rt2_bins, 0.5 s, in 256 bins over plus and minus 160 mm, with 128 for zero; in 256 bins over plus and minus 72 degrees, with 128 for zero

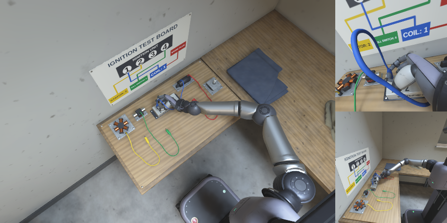R 681 -48 71, 34 83 -45, 92 -40 -4, 3, tips 14 27 90, 15 48 92, 6 38 53, -8 36 46. Base. Camera 336 176 1015, 28 -24 -93, -65 -76 1

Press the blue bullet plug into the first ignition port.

0 129 127 123 124 125 129 255 128 128 128 128 128 128 128 128 128 128 128 128 128 128 128
